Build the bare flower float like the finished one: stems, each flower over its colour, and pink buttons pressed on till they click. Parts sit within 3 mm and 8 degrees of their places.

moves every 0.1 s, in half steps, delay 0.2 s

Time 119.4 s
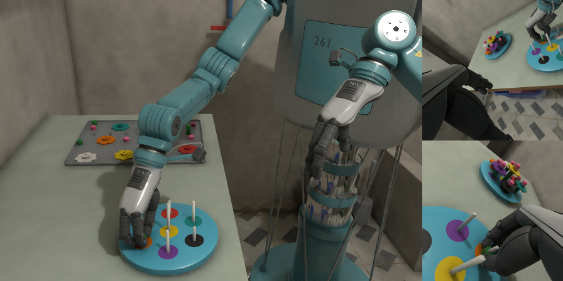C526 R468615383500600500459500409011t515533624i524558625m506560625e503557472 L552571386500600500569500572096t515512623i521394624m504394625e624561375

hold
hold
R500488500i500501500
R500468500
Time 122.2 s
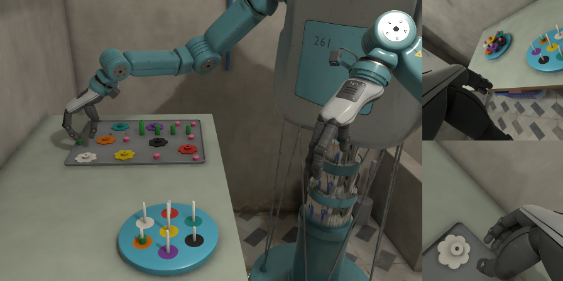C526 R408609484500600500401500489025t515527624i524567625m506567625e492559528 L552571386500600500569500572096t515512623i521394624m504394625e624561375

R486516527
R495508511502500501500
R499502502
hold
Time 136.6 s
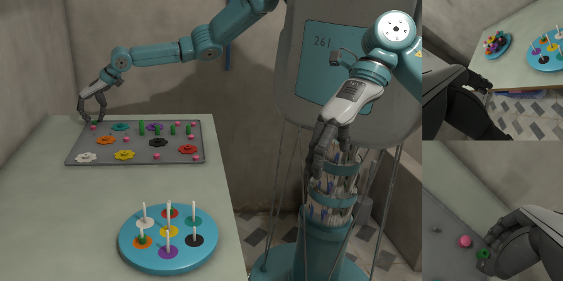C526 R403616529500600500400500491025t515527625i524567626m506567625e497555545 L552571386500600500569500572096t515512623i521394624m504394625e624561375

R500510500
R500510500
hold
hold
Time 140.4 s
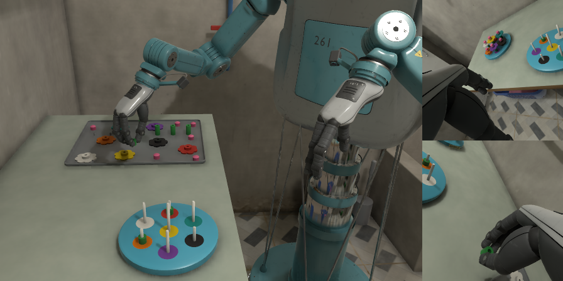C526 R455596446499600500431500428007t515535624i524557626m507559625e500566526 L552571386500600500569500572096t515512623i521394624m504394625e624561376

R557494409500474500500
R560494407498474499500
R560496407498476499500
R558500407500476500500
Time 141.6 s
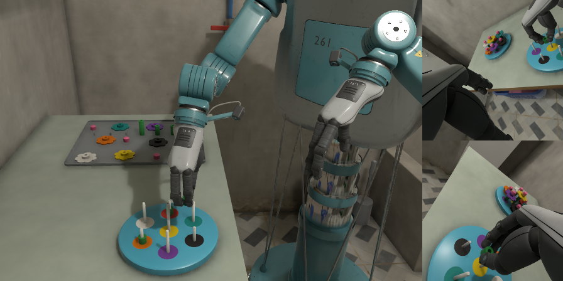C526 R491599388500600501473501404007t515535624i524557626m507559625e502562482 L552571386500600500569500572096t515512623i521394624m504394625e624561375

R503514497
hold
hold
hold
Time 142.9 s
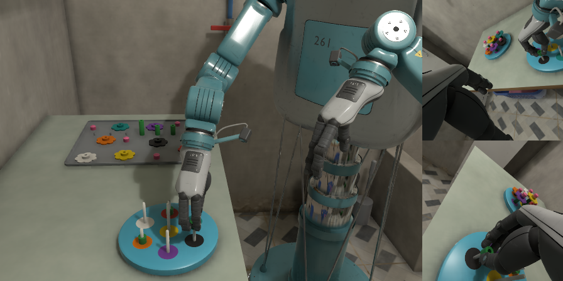C526 R493607385500600500473500404007t515535624i524557626m507559625e504563481 L552571386500600500569500572096t515512623i521394624m504394625e624561375

R500510500
R500510500
R500512500
R500512500
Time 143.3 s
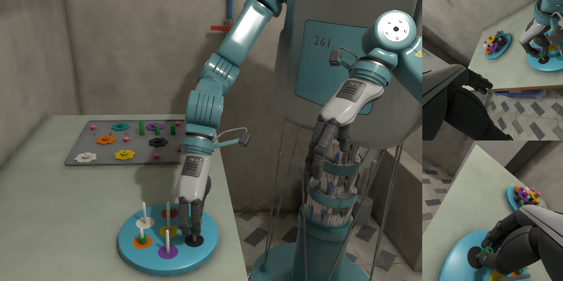C526 R493609385500600500473500404007t515535624i524557626m507559625e504563481 L552571386500600500569500572096t515512623i521394624m504394625e624561375

R500510500
R500510500
R500510500
R500512500
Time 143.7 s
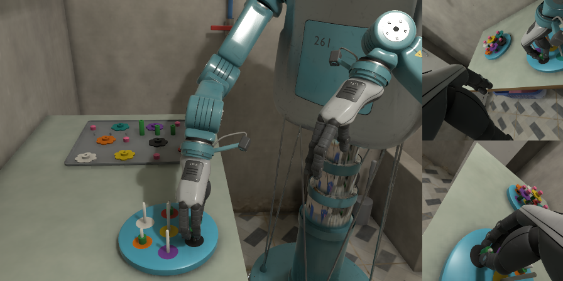C526 R493612385500600500473500404007t515535624i524557626m507559625e505564481 L552571386500600500569500572096t515512623i521394624m504394625e624561375

R500512500
R500508500
hold
hold
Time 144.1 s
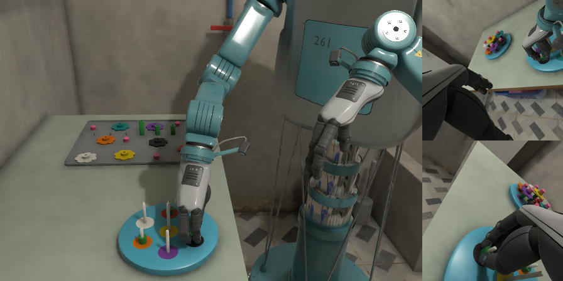C526 R493614385500600500473500404007t515535624i524557626m507559625e506564480 L552571386500600500569500572096t515512623i521394624m504394625e624561375

Rt501510497i500496499m499494498
R500502500t501504499i500498499m500498499
Rt500499500i500501500m500501500
Rt500499500
Rt500498500i499502500m500502500
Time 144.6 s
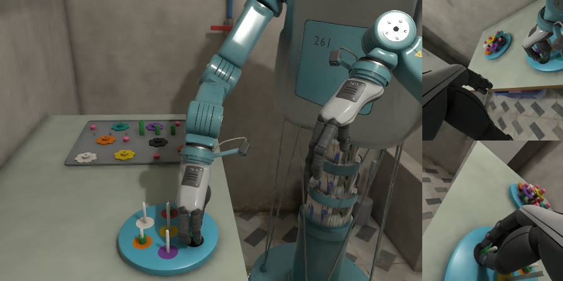C526 R493614385500600500473500404008t515535624i524557626m507559625e506564480 L552571386500600500569500572096t515512623i521394624m504394625e624561375

Rt500498500i499502500m500502500
Rt500495500i500506500m500505500
Rt500494500i500508500m500506500
hold
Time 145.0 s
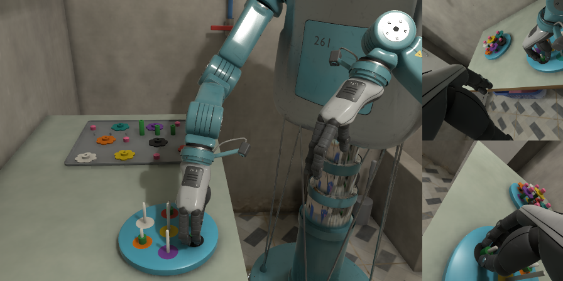C526 R493614385500600500473500404013t515532624i523559626m507562625e506564480 L552571386500600500569500572096t515512623i521394624m504394625e624561375

Rm500502500
hold
hold
R500498500
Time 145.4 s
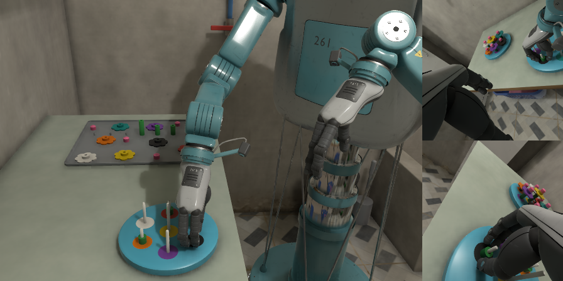C526 R493614385500600500473500404025t515527624i524567626m507567625e506564480 L552571386500600500569500572096t515512623i521394624m504394625e624561375

R499482502
R499462504
R495440517
R491428537500502500500
R481438568500506500500
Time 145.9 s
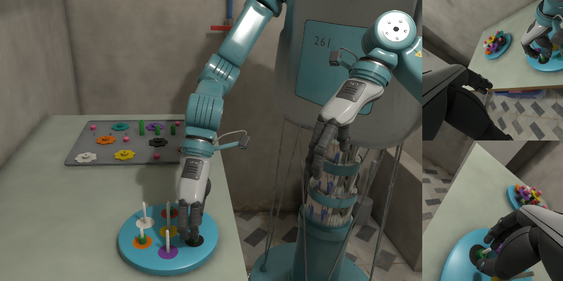C526 R493607386500600500473500404025t515527624i524567626m507567625e504564482 L552571386500600500569500572096t515512623i521394624m504394625e624561375

R476458591501508498500
R473476603501510498500
R472484606502512501500
R472490606502514501500
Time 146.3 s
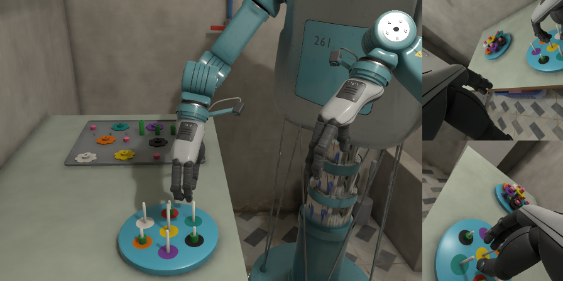C526 R488596404500600499467499405025t515527624i524567626m507567625e498565498 L552571386500600500569500572096t515512623i521394624m504394625e624561375

R472492606501512498500
R471496608501512498500
R469498608502512501500
R470500606502512501500
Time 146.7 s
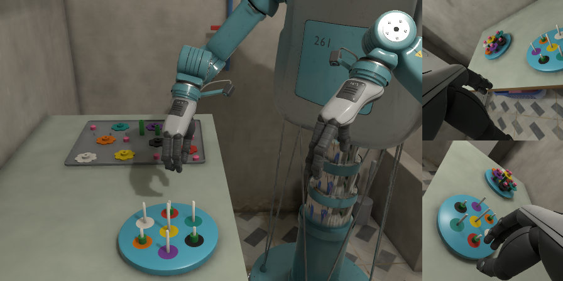C526 R482594426500600499459499409025t515527624i524567626m507567625e496564520 L552571386500600500569500572096t515512623i521394624m504394625e625561375

R472500606501512498500
R472504606501514498500
R472506606502514501500
R472506606502512501500
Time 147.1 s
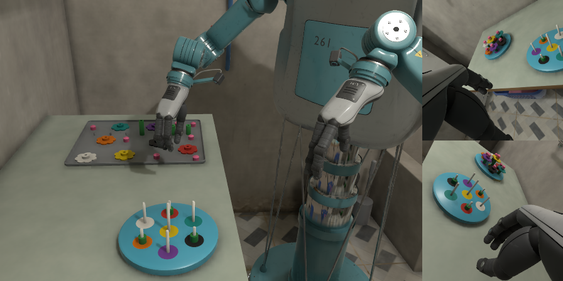C526 R477594447500600499452499413025t515527624i524567626m507567625e496559537 L552571386500600500569500572096t515512623i521394624m504394625e625561375

R470508606500512500500
R472510604500512500500
R472512604502512501500
R472516604502512499500
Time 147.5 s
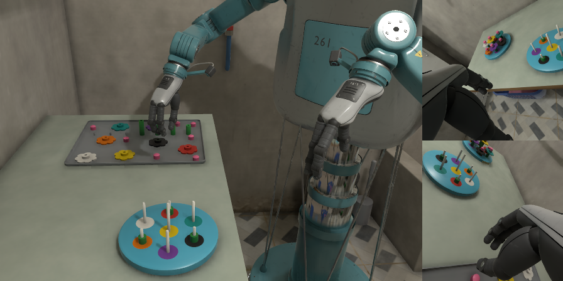C526 R470596472500600499443499418025t515527624i524567626m507567625e500539563 L552571386500600500569500572096t515512623i521394624m504394625e625561375

R472520606501512498500
R471522608502512501500
R472526606502512501500e571500534
R475532595502510501500e571524520
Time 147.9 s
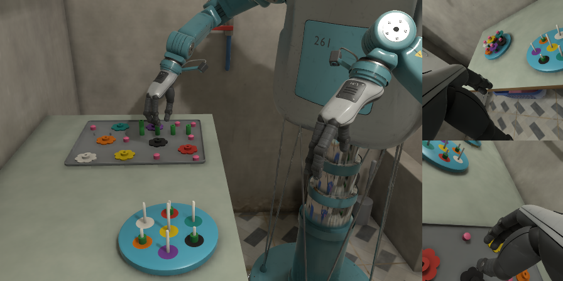C526 R464599491501600499437499423025t515527624i524567626m507567625e507531572 L552571386500600500569500572096t515512623i521394624m504394625e625561375

R479538582502508501500e562536509
R486538554e537528501
R491534529
R496520511
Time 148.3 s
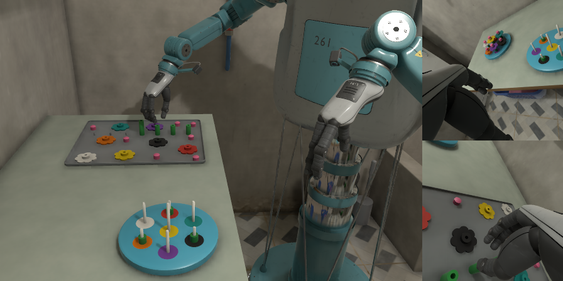C526 R459606510500600499432500427025t515527624i524567626m507567625e522534577 L552571386500600500569500572096t515512623i521394624m504394625e625561376

hold
hold
hold
R500510500
R499518502
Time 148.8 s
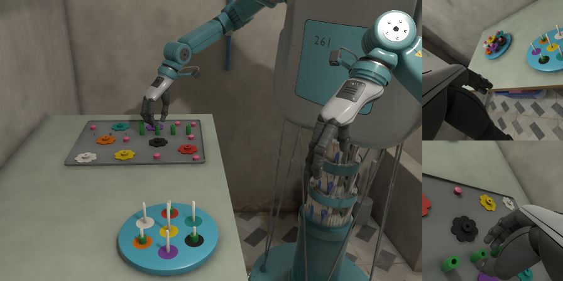C526 R459609513500600500432500427025t515527624i524567626m507567625e523536577 L552571386500600500569500572096t515512623i521394624m504394625e625561376

R499522502
R500520500
R501516498
R500510500
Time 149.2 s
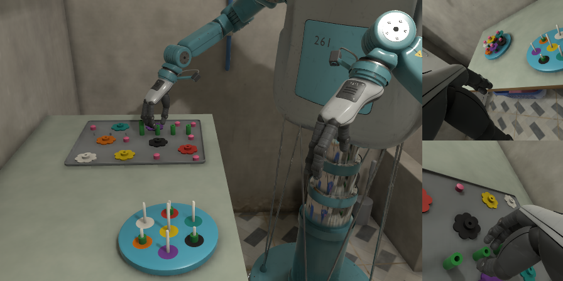C526 R459613513500600500432500427025t515527624i524567626m507567625e523537576 L552571386500600500569500572096t515512623i521394624m504394625e625561376

R500506500
hold
hold
hold
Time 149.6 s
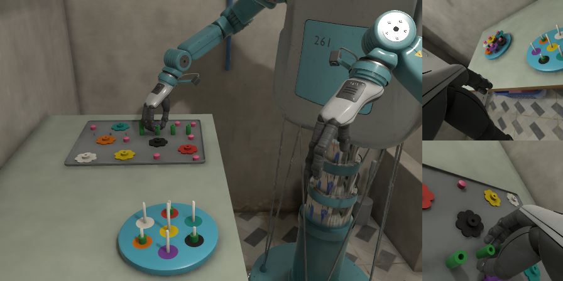C526 R459615513500600500432500427025t515527624i524567626m507567625e522538576 L552571386500600500569500572096t515512623i521394624m504394625e625561376

Rt500506500i500494500m500494500
hold
Ri500494500m500494500
Rt500504500i500494500m500494500
Rt500504500i500494500m500494500
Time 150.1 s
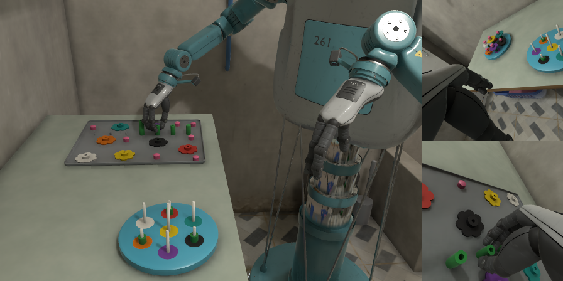C526 R459615513500600500432500427015t515532624i524562626m507562626e522538576 L552571386500600500569500572096t515512623i521394624m504394625e625561376

Rt500504500i500493500m500499500
Rt500503499i500497499m499498499
Rt501508497i499496497m499496497
Rt501512496i499495497m499493497
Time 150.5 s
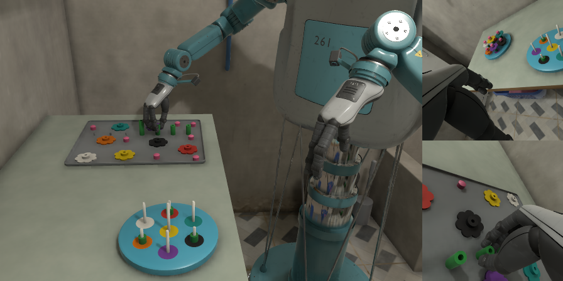C526 R459615513500600500432500427010t515533625i524557627m507559626e522538576 L552571386500600500569500572096t515512623i521394624m504394625e625561376

Rt501509497i499496498m500495498
R500494500
R500482500
R501472484t500507498
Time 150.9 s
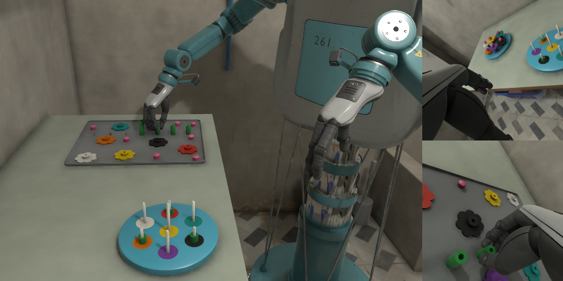C526 R459615513500600500432500427007t516535624i524557625m506558625e522538576 L552571386500600500569500572096t515512623i521394624m504394625e625561376

R503466455500498500500
R506468425500496500500
R506472404500494500500
R507474394500494500500
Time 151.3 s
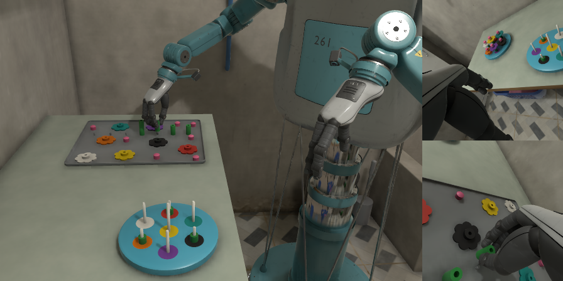C526 R459609507500600500432500426007t516535624i524557625m506558625e522538576 L552571386500600500569500572096t515512623i521394624m504394625e625561376

R508476392500492500500t500509498
R508478392498492499500t500510497i499495499m500495498
R508480392498492499500t500511496i498494498m500494497
R507482389500492500500
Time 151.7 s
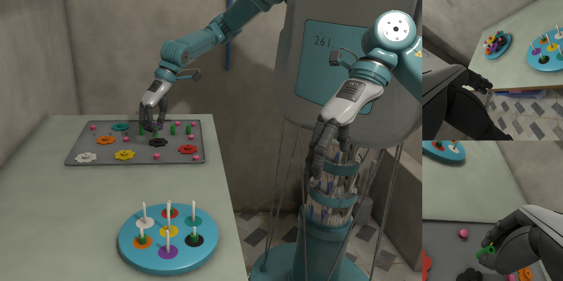C526 R461603481500600500437500423007t516535624i524557625m506558625e510548564 L552571386500600500569500572096t515512623i521394624m504394625e624561376

R507482389499490502500
R507482389498490501500
R509484390498492499500
R509484390498492499500
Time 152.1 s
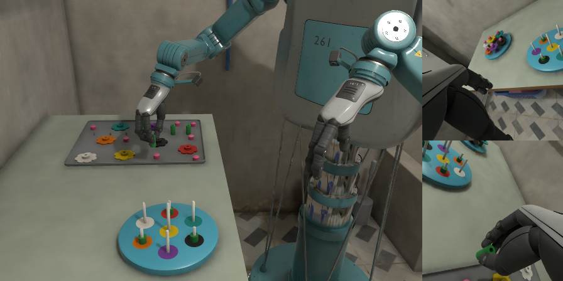C526 R463600458500600500442500419007t516535624i524557625m507557625e500557546 L552571386500600500569500572096t515512623i521394624m504394625e624561376

R507486389498492499500
R507486387498492499500
R509488390499492502500
R509490390499492502500
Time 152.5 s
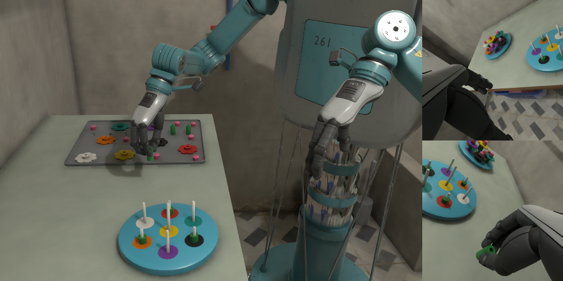C526 R464597437501600500446500416007t516535624i524557625m507557625e497562529 L552571386500600500569500572096t515512623i521394624m504394625e624561376

R509490390498492499500
R507492394498492499500
R507496402499494502500
R506502420499496502500
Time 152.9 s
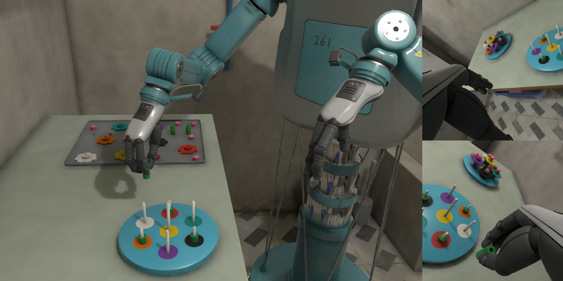C526 R466595413501600500451500413007t516535624i524557625m507557625e495564506 L552571386500600500569500572096t515512623i521394624m504394625e624561376

R504508445
R502508471
R501504490
Rt499511497
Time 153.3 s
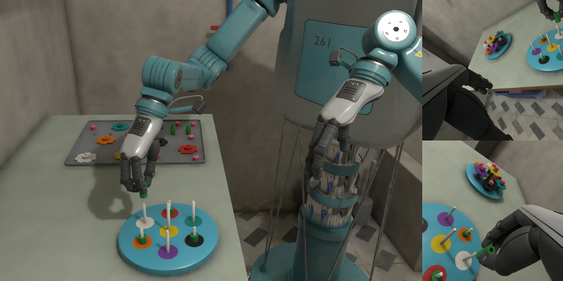C526 R467596398500600500453500411007t516535624i524557625m507557625e496561489 L552571386500600500569500572096t515512623i521394624m504394625e624561376

hold
hold
R500500500
hold
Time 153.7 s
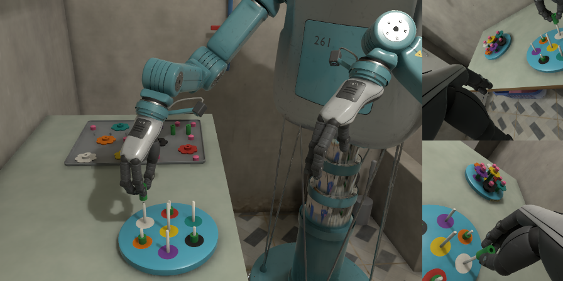C526 R467596398500600500453500412007t515535624i523557625m507557625e496561488 L552571386500600500569500572096t515512623i521394624m504394625e625561376

R500502500
R500504500
R501508498
R501510498
R500512500
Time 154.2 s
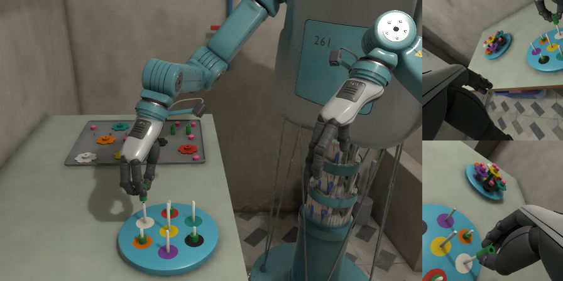C526 R467597397500600500453500412007t515535624i523557625m507557625e496561488 L552571386500600500569500572096t515512623i521394624m504394625e625561376

R500512500
R500510500
hold
hold
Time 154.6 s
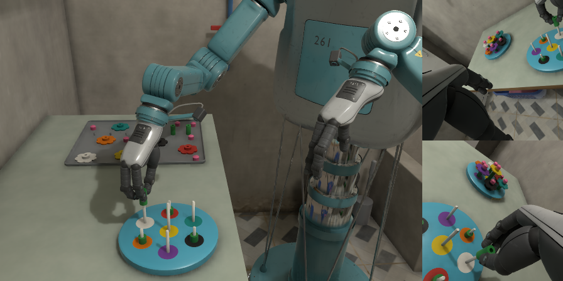C526 R467599397500600500453500412007t515535624i523557625m507557625e497561488 L552571386500600500569500572096t515512623i521394624m504394625e625561376

hold
R500510500
R500522500
R500532500
R500536500
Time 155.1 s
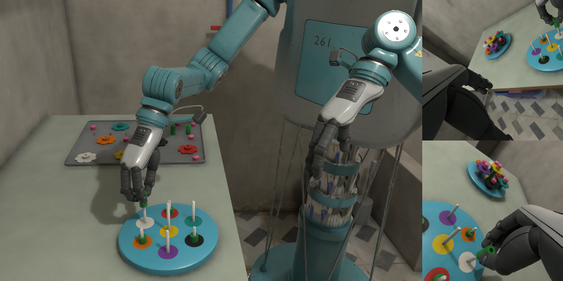C526 R467602397500600500453500412007t515535624i523557625m507557625e498562488 L552571386500600500569500572096t515512623i521394624m504394625e625561376

R500536500
R500530500
R500522500
R500514500
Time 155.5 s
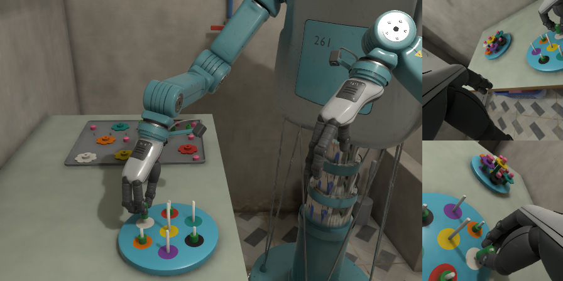C526 R467609397500600500453500412007t515535624i523557625m507557625e499563488 L552571386500600500569500572096t515512623i521394624m504394625e625561376

R500506500
hold
hold
R500500500t499506498i500497499m500497499
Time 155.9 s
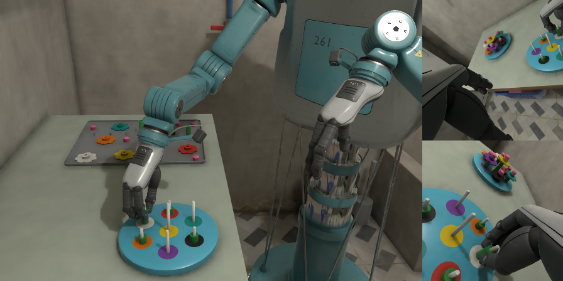C526 R467611397500600500453500412007t515535624i523557625m507557625e500563488 L552571386500600500569500572096t515512623i521394624m504394625e625561376

R500502500t500501500i500499500m500499500
Rt500499500i500501500m500501500
Rt500498500i499502500m500502500
Rt500498500i499503500m500502500
Rt500498500i500503500m500503500
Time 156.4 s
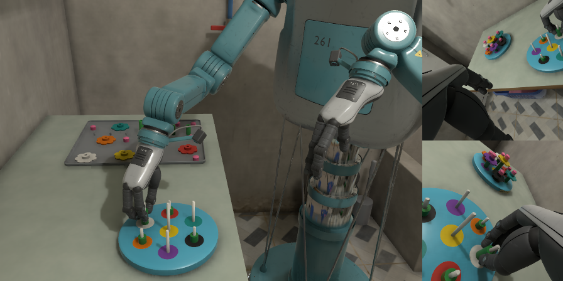C526 R467611397500600500453500412009t515534624i524557626m507558626e500563488 L552571386500600500569500572096t515512623i521394624m504394625e625561376

Rt500494500i500508500m500508500
Rt500495500m500507500
Ri500505500
hold
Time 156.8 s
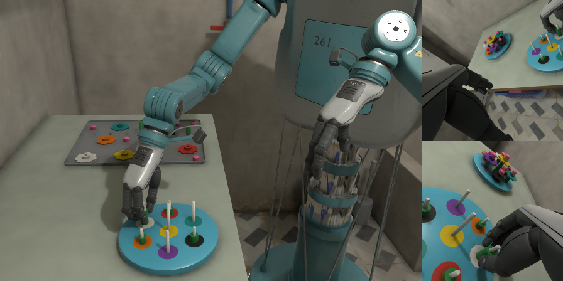C526 R467611397500600500453500412020t515529624i523564625m507564625e500563488 L552571386500600500569500572096t515512623i521394624m504394625e625561376

R500490500
R500470500
R500444506
R499422516500502500500
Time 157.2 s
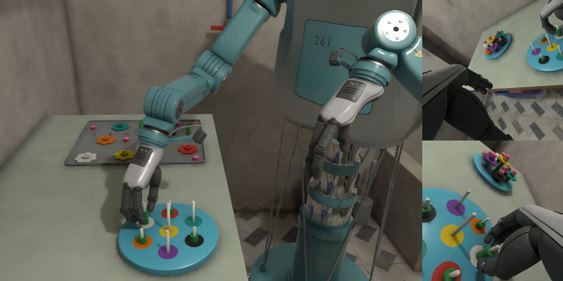C526 R467610397500600500453500412025t515527624i523567625m507567626e500563488 L552571386500600500569500572096t515512623i521394624m504394625e625561376

R501420538500506500500
R504440570501510498500
R504466595501512498500
R503482607501514498500
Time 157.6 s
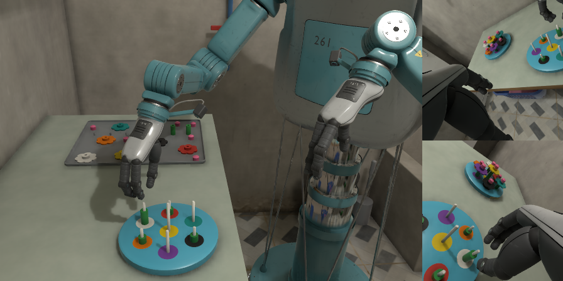C526 R467596401499600499452499412025t515527624i523567625m507567626e496562492 L552571386500600500569500572096t515512623i521394624m504394625e625561376

R504492610500516500500
R504500610502516501500
R504506610502516499500
R504510610501516498500
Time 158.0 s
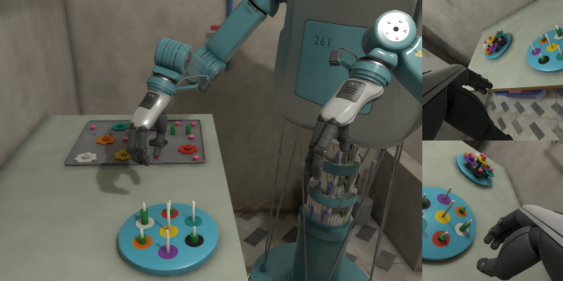C526 R468590426499600499442499419025t515527624i523567625m507567626e497565516 L552571386500600500569500572096t515512623i521394624m504394625e625561376

R502514609501516498500
R503514607502516501500
R505516608502516501500
R505518606501516498500
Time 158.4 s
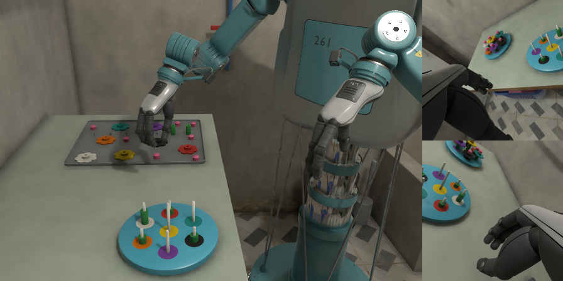C526 R469592446500600499434499425025t515527624i523567625m507567626e500564534 L552571386500600500569500572096t515512623i521394624m504394625e625561376

R503520606501516498500
R503522607502516501500
R505524608502516501500
R505526606502516501500
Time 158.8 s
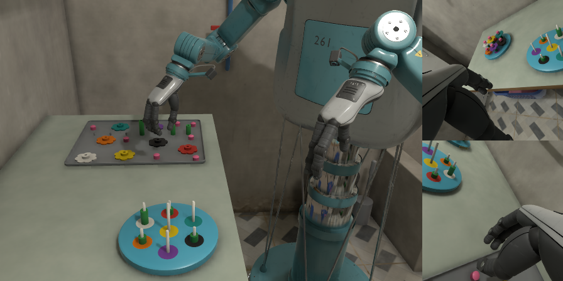C526 R469596469500600499425499434025t515527624i523567625m507567626e509557555 L552571386500600500569500572096t515512623i521394624m504394625e625561376

R505528606501516498500
R505530606501516498500
R505532602502514501500
R504532591502510501500
